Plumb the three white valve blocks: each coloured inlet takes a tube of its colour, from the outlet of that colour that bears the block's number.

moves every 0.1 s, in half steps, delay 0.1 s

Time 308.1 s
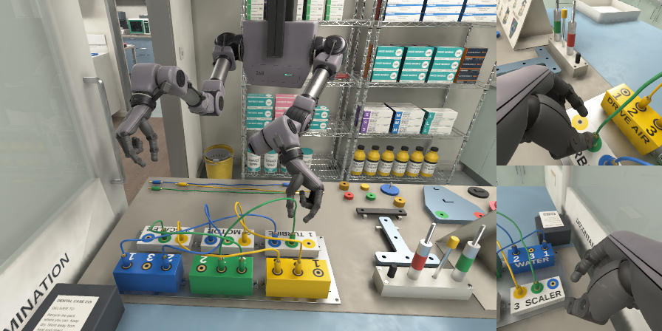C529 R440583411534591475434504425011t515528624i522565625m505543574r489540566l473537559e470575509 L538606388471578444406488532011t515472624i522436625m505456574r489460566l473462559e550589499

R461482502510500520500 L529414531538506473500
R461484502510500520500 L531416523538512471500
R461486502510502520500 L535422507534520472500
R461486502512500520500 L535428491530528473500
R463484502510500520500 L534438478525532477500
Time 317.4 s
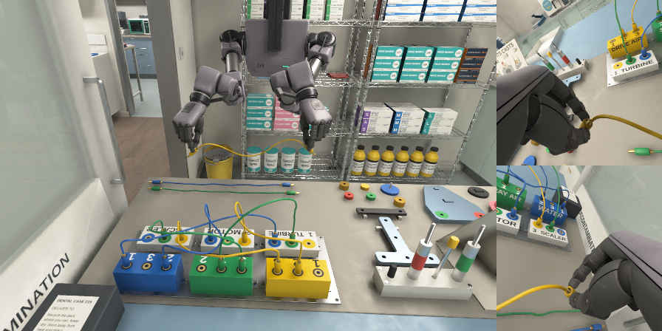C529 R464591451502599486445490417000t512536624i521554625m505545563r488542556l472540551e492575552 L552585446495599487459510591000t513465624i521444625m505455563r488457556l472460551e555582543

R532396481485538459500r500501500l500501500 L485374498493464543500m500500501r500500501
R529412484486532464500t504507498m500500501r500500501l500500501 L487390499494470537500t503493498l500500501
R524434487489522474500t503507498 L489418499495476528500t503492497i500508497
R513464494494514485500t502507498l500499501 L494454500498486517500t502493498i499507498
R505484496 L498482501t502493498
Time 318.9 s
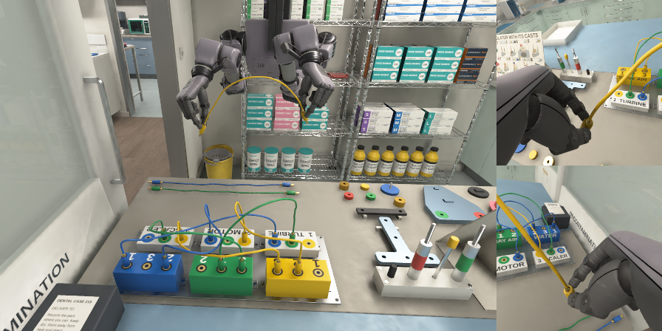C529 R471572447523594475428499431000t513535624i521555626m505545564r488542557l472540552e492566548 L547562445472594479440500580002t514466624i521443626m505455564r488457557l472460552e554571537

R482578519513464532500t501507498 L501594504506532469500
R484578517511464532500t501508498i499492497 L501596504506532469500m500500501
R482578517511470532500t501510497i499490496r500501499 L501592504504532470500
R479580516512474536500t502508498i500492497m500500499 L503594503504530470500t502492498i500508497
R476578513511480539500t502509497i499490496l500501499 L509592504503524464500t502491498i499510496m500500499
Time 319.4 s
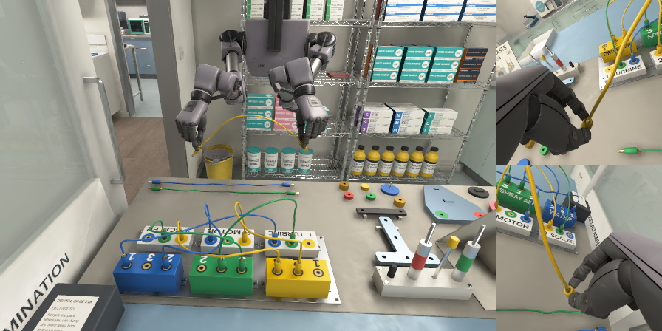C529 R465594453499599490457490410000t512536624i521555625m505545564r488542557l472540552e492578553 L548589447497599490469509595002t514466624i521443626m505455564r488457557l472460552e555583544

R475578509510486543500t503508498i500492497 L515592502503518458500t502492498i500508497
R472580505507494548500t503509497i499491496 L523592500499510452500t502490497i499509496r500500499l500500499
R472580504505498550500t503511496i499489495 L529590498496504447500t502488497i499510496
R474576503504500551500t503513496i499488495 L531586498495502443500t502487496i499512495
R478570504503500549500t503514495i499487494 L526578497494500446500t503486496i499513495m500500499
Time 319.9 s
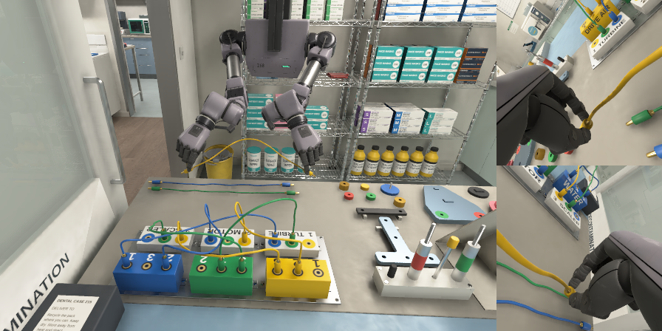C529 R457614455461592496472484405000t512536624i521554625m505545563r488543556l472541551e494585558 L555612447533594490487515598001t513466624i521444625m505455563r488457556l472460551e555591551

R484556500503500543500t504515495i499486494 L520562497493500452500t503490497i499509496
R492542500504500536500t504513496i499488495r500500499 L510542499495500460500t504494498i500506498
R496526499501500527500t504508498i499493497 L504526499496500470500m500500501
R500516500500498516500t504505499i500495498 L501514498497500482500r500500501l500500501
R500508500500498508500m500500501r500500501l500499501 Lt502493498
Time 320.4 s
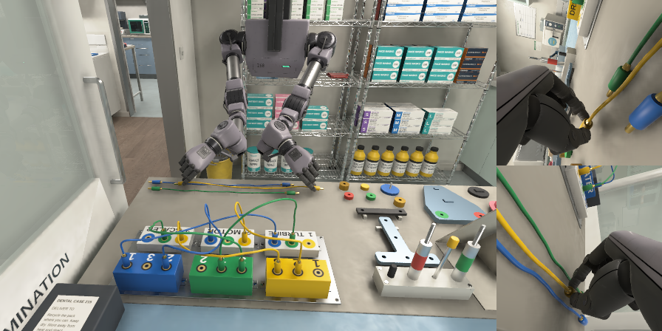C529 R452627456432573498479478405000t511536624i521554625m505545563r488543556l472541551e493587560 L560625446567573487495522597002t514466624i521443625m505455563r488457556l472460551e557593552

L500502500499502498500
L500500500
L500500500500500500500
hold
hold
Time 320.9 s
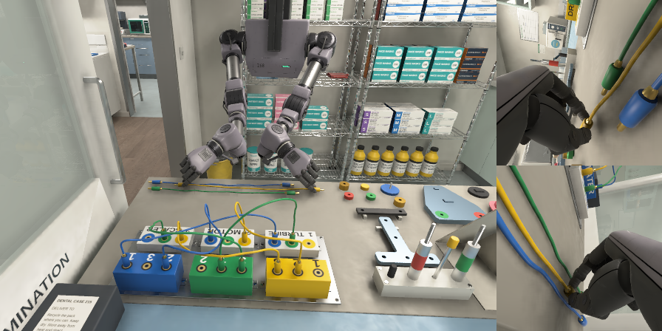C529 R452628456429571498480477405000t513535624i521554625m505545564r488543557l472540552e493587560 L560626446569571486496523597002t514466624i521443626m505455564r488457557l472460552e557593551

hold
R498502501t501503499i500497499
Rt499500500i500499500
R499504502t500499500i500501500
hold
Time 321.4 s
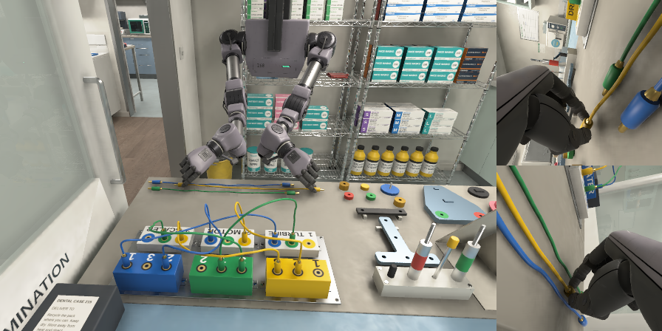C529 R452628455429571498480477405000t512535624i521555625m505545564r488543557l472540552e493587560 L560626446569571486496523597002t514466624i521443626m505455564r488457557l472460552e557592551

R501506504t501499500i500501500
R501506504t501498500i500501500
R501506502t501494500i501505500
R501506502t502494500i501506499m500499505r500498504l500499504
Rt503493500i501507499m500500506r500499505l501498505 Lt500493498m500500501
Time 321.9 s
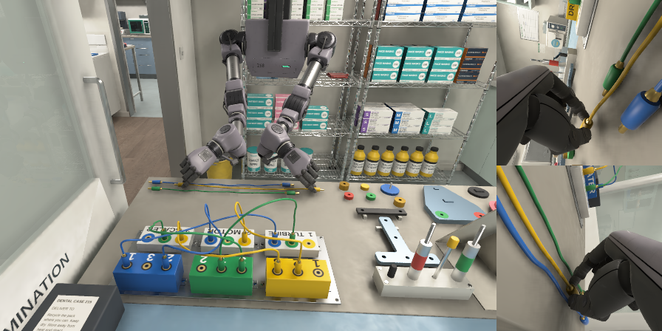C529 R452628456429571498480477405003t512534624i521558626m505545564r488543557l472540552e493588560 L560626446569571486496523597002t514466624i521443626m505455564r488457557l472460552e557592551

Ri500503500m500500506r500499505l500498506
Rt504494502m500500506r500499505l500499504
Rt504494502i500499501r500499504
Rt503496502i500500501r500499504l500500502
Rt502501501i500497500l500500501
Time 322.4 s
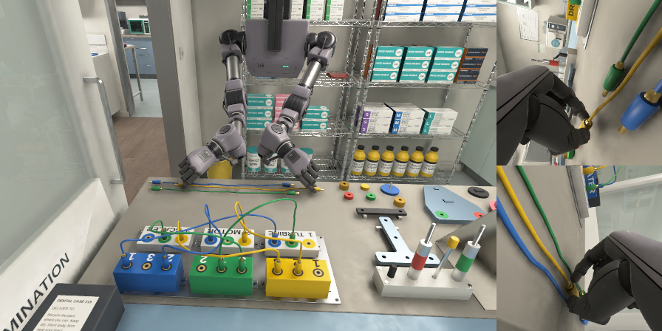C529 R452628456429571498480477405008t513531623i522564625m505544573r489541564l473537559e493588560 L560626446569571486496523597001t512465624i521443626m505455565r488457557l472460552e557592551

Rt501502501i499494500m500500501 Lt503494499
Rt501503501i499494500
Rt502503501i499494500
Rt502504500i499494499
Rt503502500i500497499
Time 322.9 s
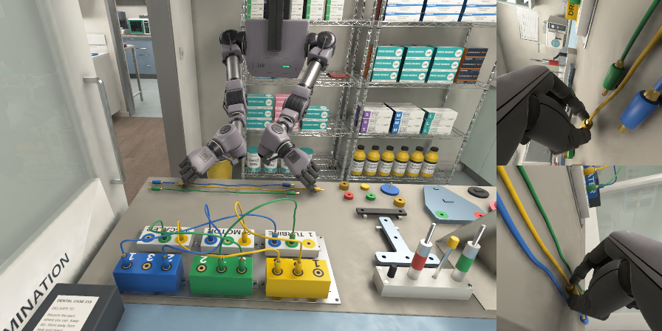C529 R452628456429571498480477405003t512534625i521558626m505544574r489540566l473537560e493588560 L560626446569571486496523597002t513466624i521443626m505455565r488457557l472460552e557592551

Rt503507498i499492497m500500499r500500499l500500499
Rt503510498i499490497m500500497r500500497l500500497
hold
Rm500500497r500500497
Ri499491497m500500497r500500497l500500498
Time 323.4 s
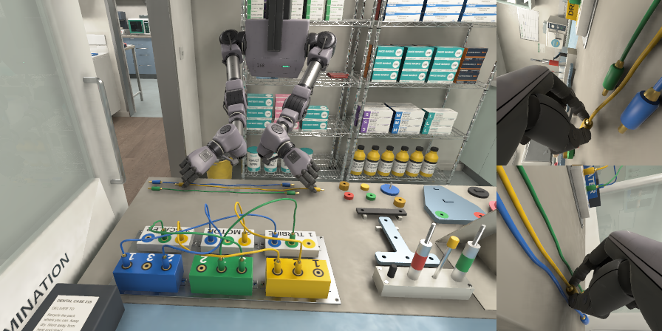C529 R452628456429571498480477405000t512535625i521556626m505544572r489540564l473538557e493588560 L560626446569571486496523597002t513466624i521443626m505455565r488457557l472460552e557592551

Rt504510497i499490496m500500497l500500498
Rt504512497i499488496m500500497r500500497l500500498
Rt504514496i499486495m500500497r500500497l500500498
R498502501m500500497l500501498
Rt505515495m500500497r500501497l500501498
Ri499486494m500500497l500501498
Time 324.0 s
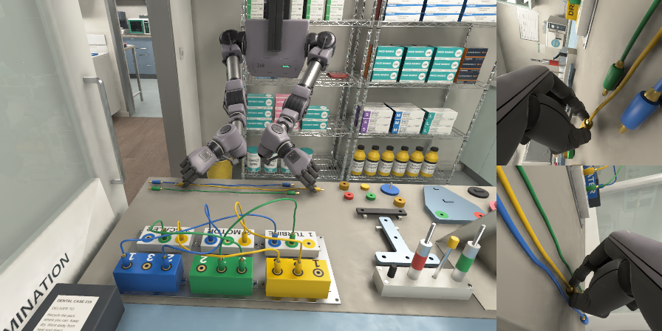C529 R452628456429571498480477405000t511535625i521555626m505544567r489540559l473538554e493588560 L560626446569571486496523597002t513466624i521443626m505455565r488457557l472460552e557592551

hold
Rm500501498r500501499l500501499
R498500501t505517495i499484494 L501498502
R498490501500502492500t505518494i499482492r500502499l500501499 L501488502502500506500
R499474502500502484500t505519494l500501499 L498474501502500516500
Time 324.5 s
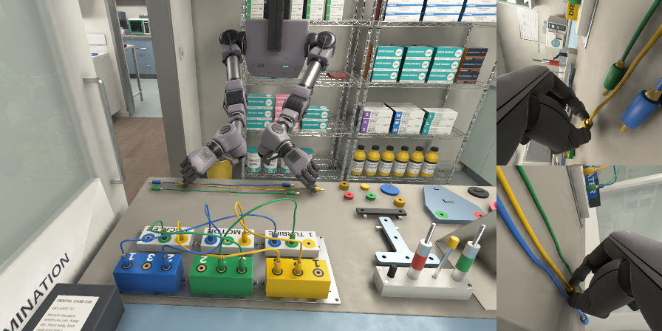C529 R452628456430571498480478405000t512535624i521556626m505545563r488542556l472539551e493588560 L560626446569571486496523597002t514466624i521443626m505455565r488457557l472460552e557593551

R502452499495500468500 L496456499503500532500
R508438498494500454500 L494440500504498546500
R512430497494502446500 L490430501505498555500t501492498i499508497
R515424494493504444500 L487422497503496557500t501490497i499509496m500500499
R520418490491510444500 L485412498501490556500t502489497i499511496r500500499l500500499
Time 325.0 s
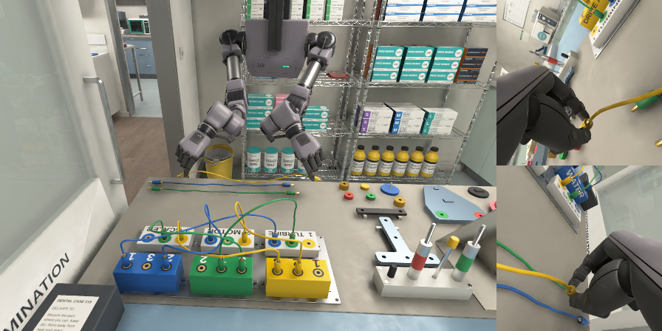C529 R455616456458591496472482406000t511535625i521555626m505545563r488543556l472540551e494588560 L557613447540591489488518598001t513465624i521443625m505455565r488457557l472460552e556592552

R524410487487518445500 L485398498499482556500t503488496i499512495
R528400482486526450500 L485384498496474553500t504486496i499513495m500500499
R530396479485532452500 L486378495494468547500t504488496i499512495
R533394476484536457500 L486374495493464543500t504490497i499510496
R531396477482538457500 L484374496491462544500t503494498i499506498
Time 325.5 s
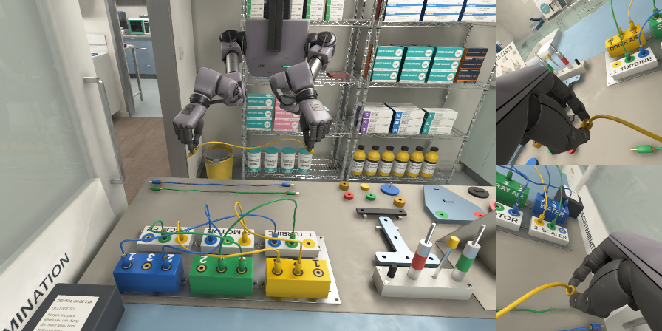C529 R462595452497599489450489414000t511535625i521555626m505545563r488543556l472540551e492577553 L552589446501599488466511593000t512465624i521444625m505455563r488457556l472460551e555584544

R534396478485538459500 L485376498491462544500
R532402481485534461500 L485382498493464543500t503493498m500500501r500500501l500500501
R528416482487530466500 L487400499495470536500
R519440486491522474500 L491426498497478526500
R509470495496512486500 L494464500497488513500
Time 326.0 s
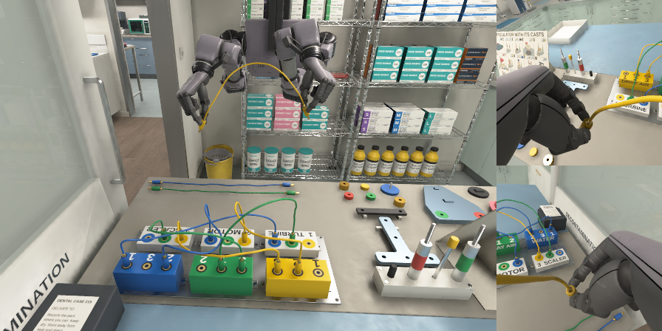C529 R472568446527592471423502436000t511535625i521555626m505545563r488543556l472540551e493563547 L547557445469592476435498576002t513466624i521443625m505455564r488457557l472460552e554568536

R502490499 L498486501
hold
hold
hold
B505501499
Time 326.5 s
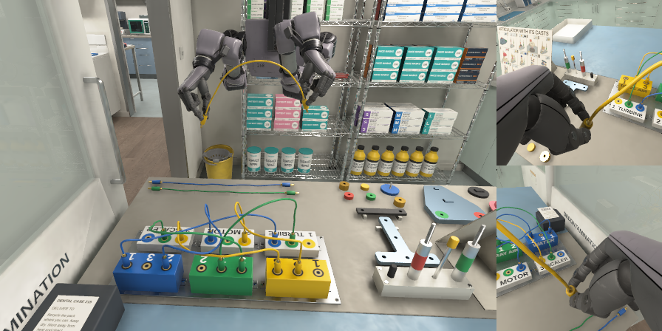C529 R473565446529591469421504439000t511535625i521555626m505545563r488543556l472540551e493560546 L547554445466590474432496574002t513466624i521443625m505455564r488457557l472460552e554565535

R500500500 B515503497
B528506494
B540509491
B551512488
B558513486
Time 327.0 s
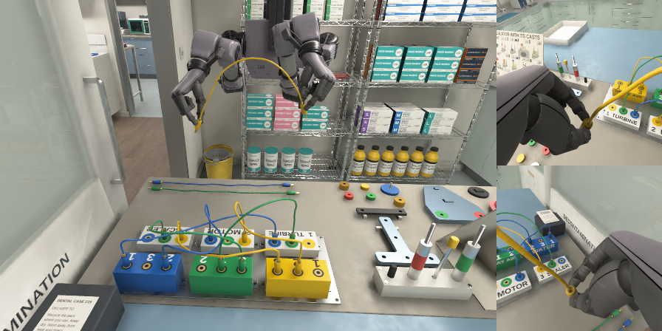C529 R469565434528591468420504440000t511535625i521555626m505545563r488543556l472540551e491560537 L543554432466590474434496575002t513466624i521443625m505455564r488457557l472460552e552565524

B564514485
L499498496 B564514485
B564514485
B560513486
B553511488
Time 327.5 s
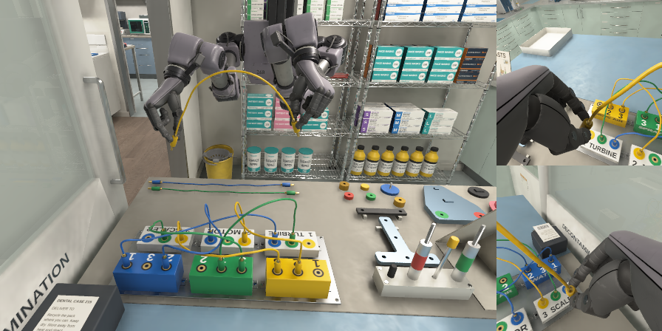C529 R459565405527591467417504445000t511535625i521555626m505545563r488543556l472540551e486560507 L532554399465590476438496578002t513466624i521443625m505455564r488457557l472460552e546565491

B544510490
B531507493
B519504496
hold
hold
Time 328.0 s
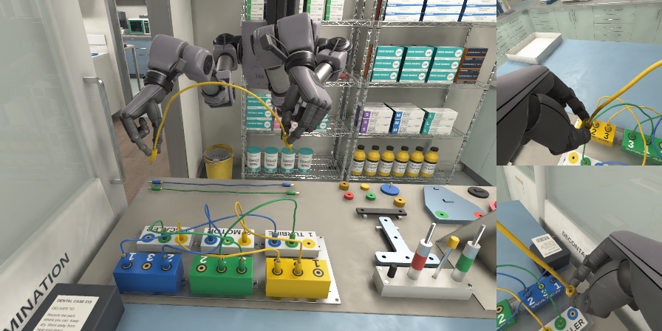C529 R453565389526591466415504447000t511535625i521555626m505545563r488543556l472540551e482560488 L526554381464590477440496580002t513466624i521443625m505455564r488457557l472460552e542565470

hold
hold
hold
hold
hold
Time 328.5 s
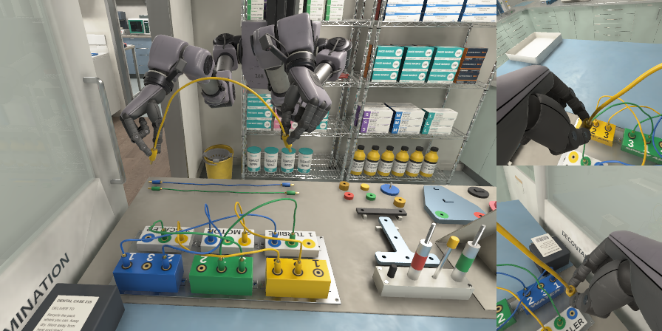C529 R453565390526591466415504447000t511535625i521555626m505545563r488543556l472540551e482560488 L526554382464590477440496580002t513466624i521443625m505455564r488457557l472460552e542565471

R508504500497498497500t507521493i498480491 L510508483497490505500t502492498i499508497
R516508500496494493500t507523492i498479490 L524520465494480510500t502491498
R527516501493490489500 L538534442490468515500i499509497m500500499r500500499l500500499
R535520501491488488500i498478490 L545544430487460520500
R539524500490488486500 L547562423485454523500t503490497i499510496
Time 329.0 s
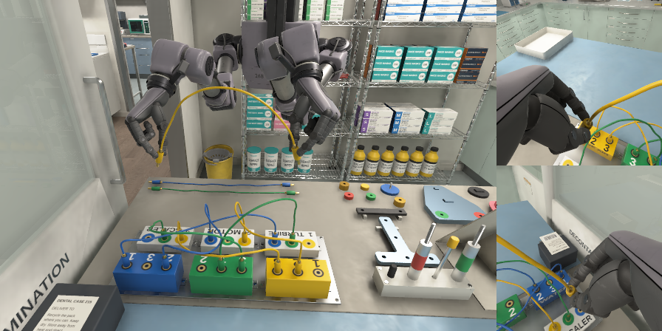C529 R457567390532588464418506443000t510536624i521555626m505545563r488543556l472540551e483563489 L531558373461586467428495570001t513465624i521443626m505455564r488457556l472460551e545567469

R539524500489486484500 L545576428485456523500t503488496i499512495
R537522500489486484500 L534592443486462518500t504486495i499514494
R537522500489486484500 L526606458488466516500t504484495i499515494
R539522500490486486500 L521614469490470515500t504482494i498517493
R537522500490488486500 L516612475491474513500t504481493i498519491
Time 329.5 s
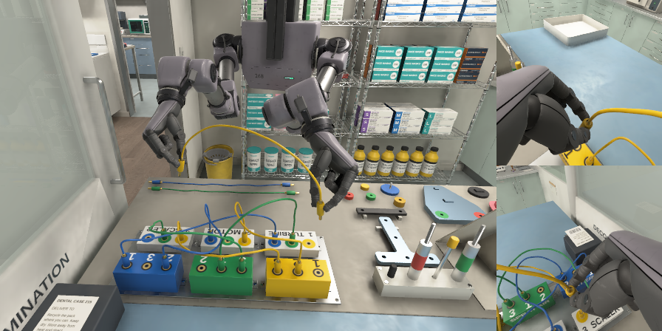C529 R468573390548579461427511433000t510536624i521555626m505545563r488543556l472540551e486572492 L541580357463575445410487542000t513465624i521444625m505455563r488457556l472460551e553573467

R535520501490488486500 L510606483494484508500t505481493
R529518500491490488500 L506592490497492505500
R520514499494492491500 L503568497
R514508498496496495500 L502542499500498500500t506487496i499513495
L500518500t506492498i500508497
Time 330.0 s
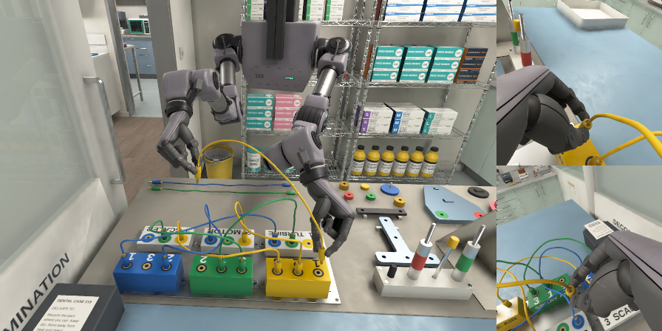C529 R476577390558571460434513426000t510536624i521555626m505545563r488543556l472540551e488578495 L543602354465571438407483533000t512464624i521444625m505455563r488457556l472460551e556579469

hold
hold
Lt503491498
hold
hold
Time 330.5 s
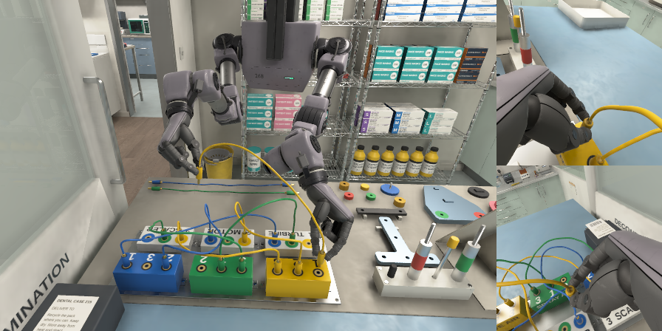C529 R476577390559571460434513426000t510536624i521555626m505545563r488543556l472540551e489578496 L543604354466571438407484533002t514466624i521443626m505455563r488457556l472460551e556580470

R501500502
hold
hold
hold
L500506500
L500512500
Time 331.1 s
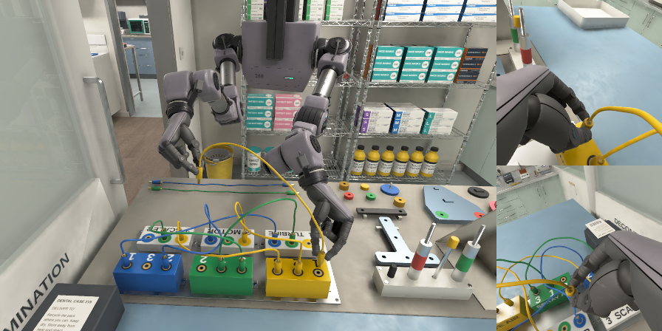C529 R476577390559571461434513426000t510536624i521555626m505545563r488543556l472540551e489578496 L543604354466571438407483533001t514466625i521443626m505455563r488457556l472460551e556579470

L500516500
L500516500
Rt508523492 L500514500t501491497
L500514500
L500510500
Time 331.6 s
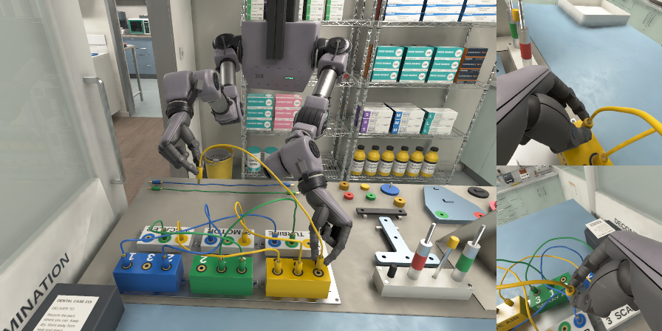C529 R476577390559571461434513426000t510536625i521555626m505545563r488543556l472540551e489578496 L543607354466571438407483533001t514466625i521443626m505455563r488457556l472460551e556580470

L500508500
hold
hold
Lt503489496i499510496
Lt503487495i499512495
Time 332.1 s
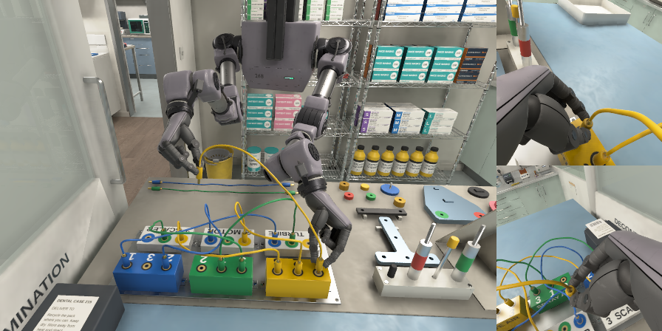C529 R476577390559571460434513426000t511536625i521555626m505545563r488543556l472540551e489578496 L543609354466571438407483533001t513466624i521444625m505455563r488457556l472460551e556580470

Lt503484495i499515494
L500504500t503486496i499513495
L500506500t504484495i499514494
Lt504482494i499516493
L501506502t504480493i499518492
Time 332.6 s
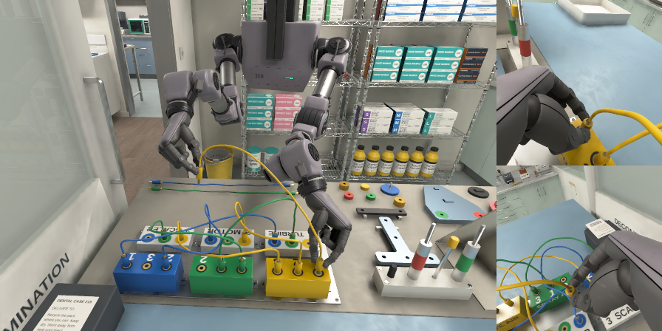C529 R476577390559571460434513426000t511536625i521555626m505545563r488543556l472540551e489578496 L543609354466571438407484533000t513465624i521444625m505455563r488457556l472460551e556580470

hold
hold
L501510502
L501514502t505476490i498522489
L501516504i498523489
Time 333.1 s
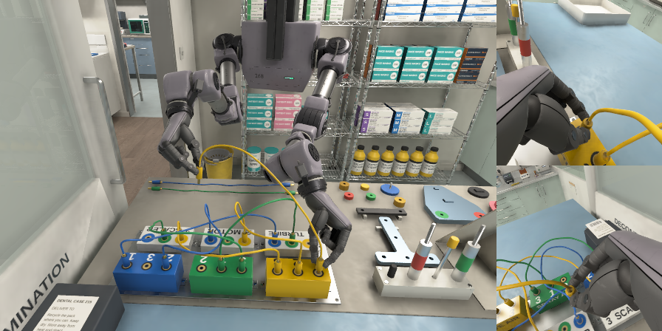C529 R476577390559571460434513426000t511536625i521555626m505545563r488543556l472540551e489578496 L543609354465570438407483533000t513465624i521444625m505455563r488457556l472460551e556581470

L501520504t505475490
L502522506t505476490
L502526506i498523488
L501524504
L501526504
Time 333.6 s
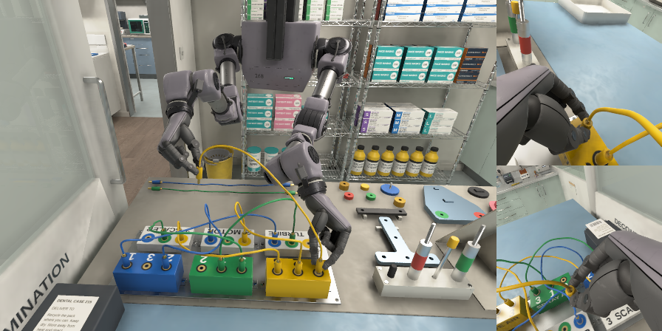C529 R476577390559571460434513426000t511536625i521555626m505545563r488543556l472540551e489578496 L543611354465570438407484533000t513464624i521445625m505455563r488457556l472460551e556582471

Rt509522492 L502526506
hold
hold
hold
L501516504t503482494i499516493
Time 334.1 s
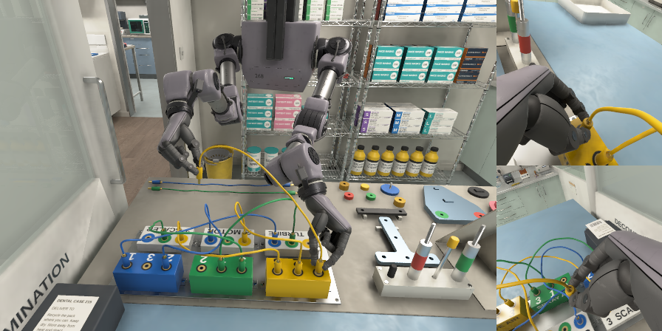C529 R476577390559571460434513426000t512536625i521555626m505545563r488543556l472540551e489578496 L543611354465570437407484533000t513465624i521445625m505455563r488457556l472460551e556582471

Rt507517495i499483493 L501508502t501495498i500505498
Rt507512497i499488495 L499500502t500501500i500499500
Rt506512497 L498494501501500498500
L498486501499500498500i500499500
Rt503514496 L498480499t500501500
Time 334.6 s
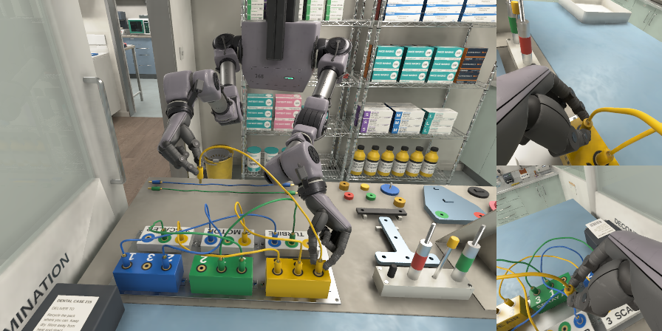C529 R476577390559571461434513426001t514534625i521555626m505545563r488543556l472540551e489578496 L543611354466571438407484533003t513467624i521443625m505455563r488457556l472460551e556581470

L498478499498500499500t500503500i500498500
L498480499t501505500i500494500m500501504r500501503l500501503
Lt502504500m500500506r500501505l501502505
Rt502513496i499489496 L500496500t502501500m500500506r500501505l501502506
Lm500500506r500501506l500501505
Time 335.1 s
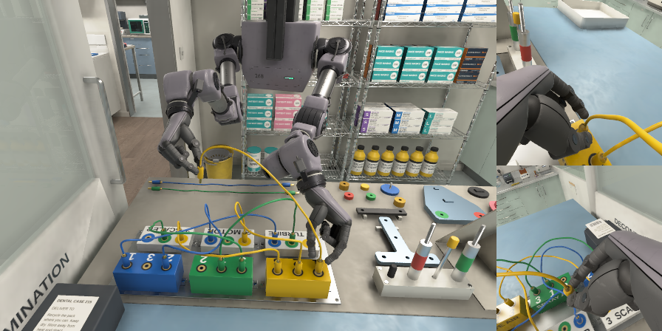C529 R476577390559571461434513426000t514534625i521554626m505545563r488543556l472540551e489578496 L543606354467570437407485533010t514471624i522438625m505456566r488458558l473461553e556580470

Lm500501505r500501505
Lm500501504r500501504l500500502
hold
Lt500498500i500502500m500500501
L501500502t500496500i499504500
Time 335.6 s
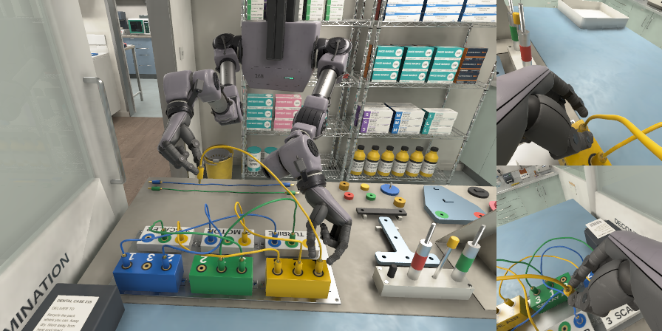C529 R476577390559571461434513426000t513536625i521555626m505545563r488543556l472540551e489578496 L543606354467570437407485533009t515471624i522437625m505457574r489460565l473462559e556580470

L499500502
Rt502511497 L499502502t500497500i499504500
Lt500497500i499504500
L500504500i499505500
L500506500t500497500i499505500
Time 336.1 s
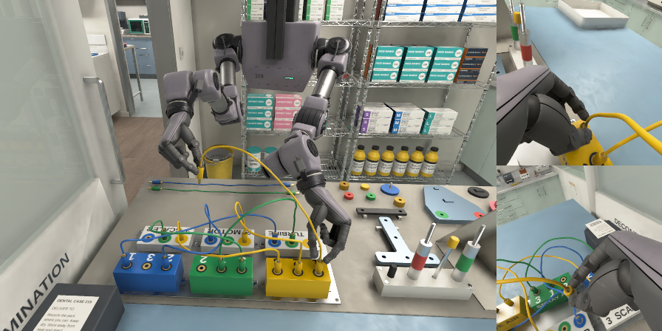C529 R476577390559571461434513426000t512536625i521554626m505545563r488543556l472540551e489578496 L543606354467570437407485533002t515466624i521442626m505457574r489460566l473462559e556581471

L501510502t500497500i499505500
L501514502t500497501i499505500
L501518502t500498500i499504499
L501522504t502485494i499516492m500500498r500500499l500500499
L502528506t503472488i498526485m500500497r500500497l500500497
